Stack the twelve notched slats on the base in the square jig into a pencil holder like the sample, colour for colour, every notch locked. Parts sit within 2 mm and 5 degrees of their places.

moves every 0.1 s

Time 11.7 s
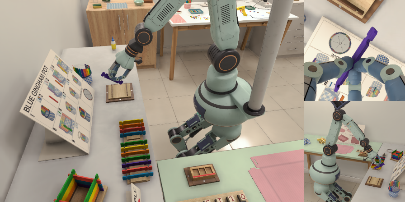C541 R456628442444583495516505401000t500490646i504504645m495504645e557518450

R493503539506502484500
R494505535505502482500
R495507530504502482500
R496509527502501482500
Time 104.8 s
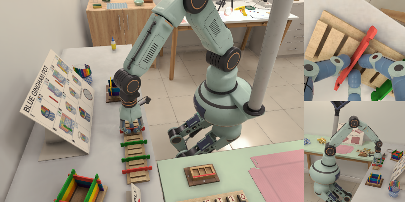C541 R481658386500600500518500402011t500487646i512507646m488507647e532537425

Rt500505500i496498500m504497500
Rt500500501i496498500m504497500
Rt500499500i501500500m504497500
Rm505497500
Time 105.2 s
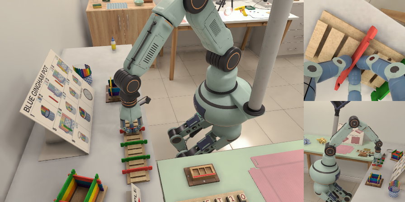C541 R481658386500600500518500402007t500487647i510506647m492505647e532537425

Ri502501500m505496499
Rt500513494i486492492m513492491
Rt500524487i473485481m524485480
Rt500530479i466481470m530481469
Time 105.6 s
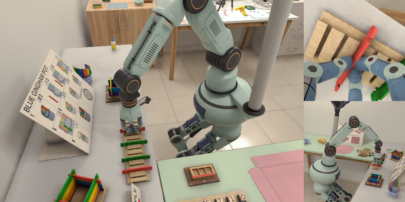C541 R481658386500600500518500402000t500490646i507504645m496504646e532537425

R500494500t500528480i469482472m529481470
R500484500t500527481m530481469
R499473500499500502500m530481470
R497465501498500503500
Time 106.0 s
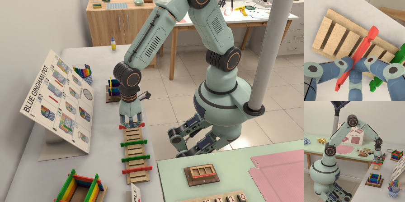C541 R481649386498600499518499402000t500491646i506504644m496504646e535534428

R493461503496500506500
R488463507493500511500
R486468512491500514500
R488473518491500515500
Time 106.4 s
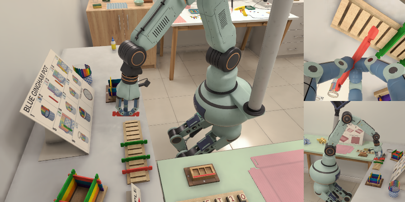C541 R475634390482598488519492402000t500491646i506504644m496504646e545525436

R490479522492500516500
R491484525492500517500
R489487529494501517500
R487490533496502517500
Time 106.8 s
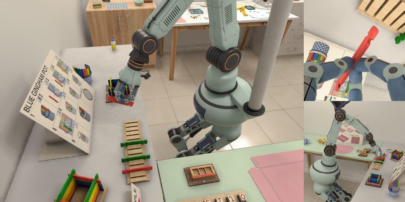C541 R470627401458588478521486403000t500491646i506504644m496504646e556519445

R486494538499502516500
R484497545502502513500
R484499549505502509500
R484499552508503505500
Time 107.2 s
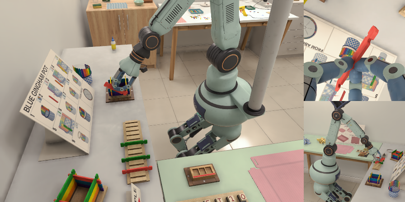C541 R463626420443580483520494402000t500491646i506504644m496504646e561517449

R485500553509503501500
R486500554510503499500
R488501552509502494500
R490502549508502488500
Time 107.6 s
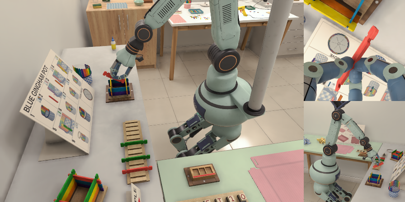C541 R458626442447585495517505402000t500491646i506504644m496504646e559518450

R491503543507502484500
R492504536505502482500
R493505531504501481500
R494507527502501481500
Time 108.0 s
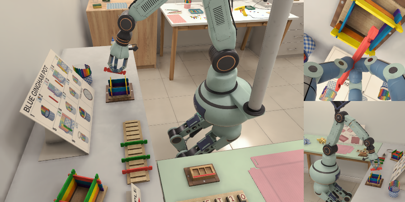C541 R455628458471596501518507402000t500491646i506504644m496504646e549521452

R495508523501501482500
R497509518500500484500
R498511515499500486500
R499514512499501488500
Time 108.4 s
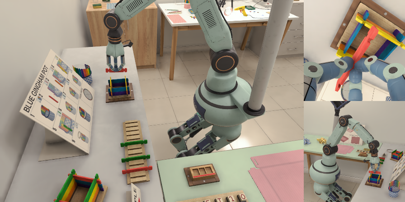C541 R455632466494600501518502402000t500491646i506504644m496504646e536528455

R500516508499500491500
R500517503
R500513500500500499500
hold
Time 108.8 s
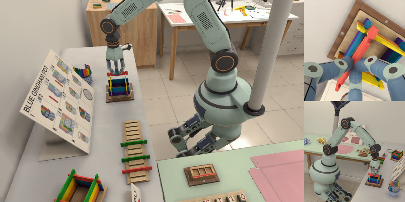C541 R455639467500600500518500402000t500491646i506504644m496504646e530532457

R500501500
hold
hold
R500503500
R500506501500501500500
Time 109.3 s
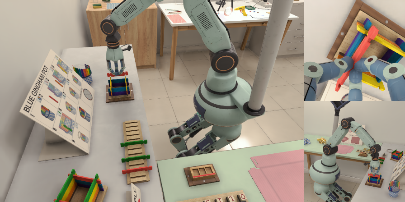C541 R455639467500600500518500402000t500491646i506504644m496504646e529532457

R499506501
R499506500
R500506500
R501506500
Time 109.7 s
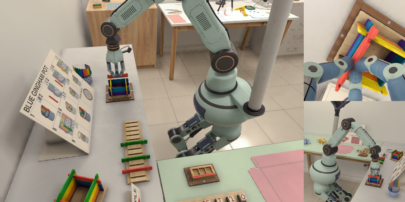C541 R455642467500600500517500401000t500491646i506504644m496504646e528533457

R500506500
R500507500
R500505500
hold
hold
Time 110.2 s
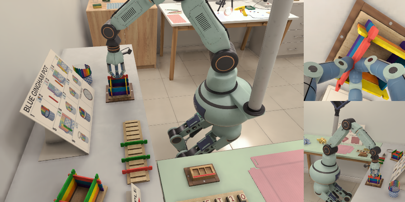C541 R455644467500600500517500401000t500491646i506504644m496504646e527534457

Rt500514492i483490488m517489487
Rt500501500i499500500m501500500
Rt500498500i502501500m498501500
Rt500496500i503502500m497502500
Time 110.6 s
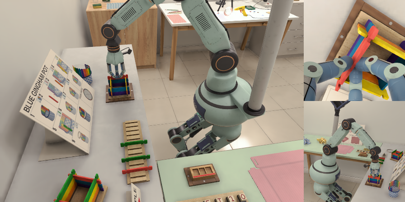C541 R455644467500600500517500401003t500489646i508506645m495506647e527534457

Rt500496499m497501499
hold
Rt500499500i501500500m495502500
Ri503501501m495502501
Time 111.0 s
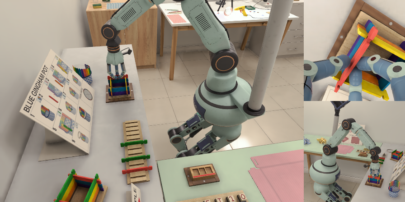C541 R455644467500600500517500401008t500485645i509507645m492507646e527534457

R500495500t500500501i503501501m495501501
R500485500t500499501i503501502
R499477496500500504500i503501501
R496475490501500509500m499500500
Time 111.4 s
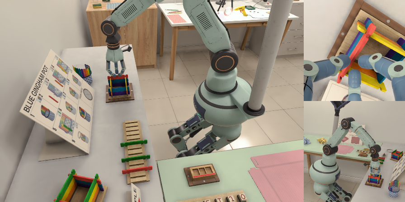C541 R454639466497600500517500401014t500485647i513508646m487508646e530532457

R496478484501500513500
R496482478501499517500
R499485473500499519500
R502488470499500518500
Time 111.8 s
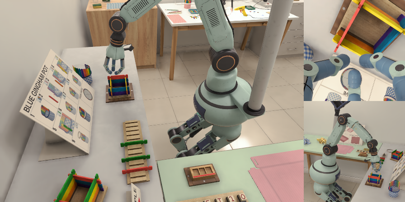C541 R452630457474597501517506402015t500484647i514508646m487508646e542524453

R505491467498500518500
R506493465496499518500
R507494460494498518500
R508496457493498516500
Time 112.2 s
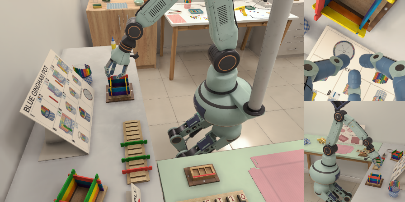C541 R454627442449586496516505402015t500484647i514508646m487508646e554519450

R509497454491497513500
R511499451490497510500
R512499449490497506500
R515500446490497502500
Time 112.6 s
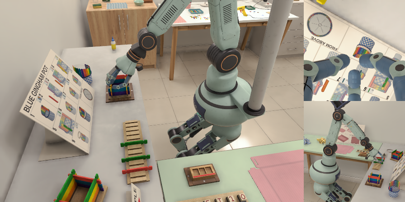C541 R458626421437576483520495402015t500484647i514508646m487508646e558518449

R517500446490496498500
R518500447491496496500
R520500446491496496500
R522500447491496495500
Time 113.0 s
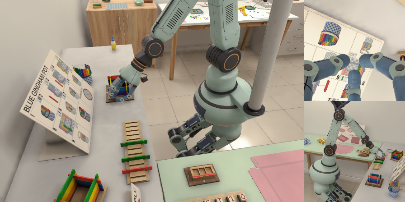C541 R465626399441575470524481405015t500484647i514508646m487508646e558518447

R523500447492496493500
R523499447495496490500
R523500449499496487500
R522502450503497486500
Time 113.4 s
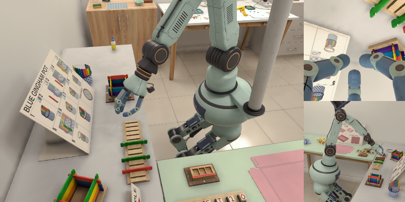C541 R475626378453580461526471408015t500484647i514508646m487508646e556519443

R519505453505498485500
R517508456507498484500
R514509459510498484500
R512510461511498485500
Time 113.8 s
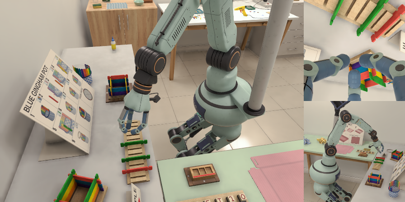C541 R484629359473592471522476405015t500484647i514508646m487508646e549524432

R510513464512499487500
R509516466513500488500
R508520468513500489500
R506523473512500490500
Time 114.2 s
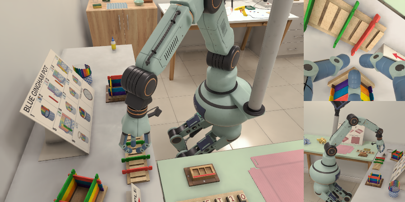C541 R488636344492599489519491402015t500484647i514508646m487508646e540536414

R504526481510500492500
R502529489506500495500
R501527495503500498500
R501522498
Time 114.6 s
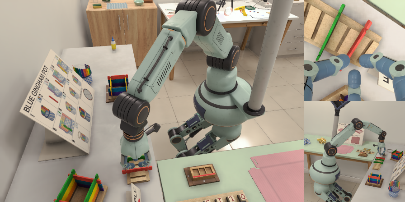C541 R490648339500600500519500402015t500484647i514508646m487508646e535548403

R500515500
R500507501
hold
hold
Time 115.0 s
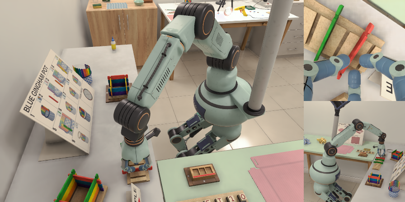C541 R490652339500600500519500402015t500484647i514508646m487508646e534550402

hold
R500505500
R500509500500501500500
R500511500
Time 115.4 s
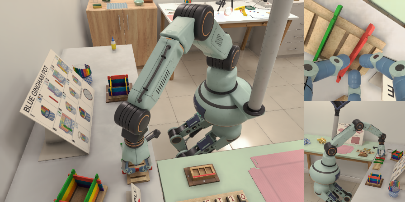C541 R490654339500600500518500402015t500484647i514508646m487508646e534550402

R500510500
R500508500
R500506500
hold
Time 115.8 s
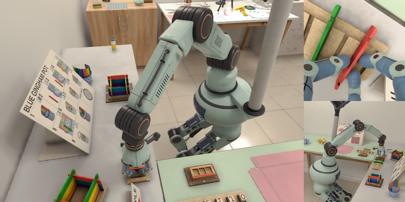C541 R490658339500600500518500402015t500484647i514508646m487508646e533552401

R500501500
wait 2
Rt500505500i496498500m504498500
hold
Rt500505500i496498500m504498500
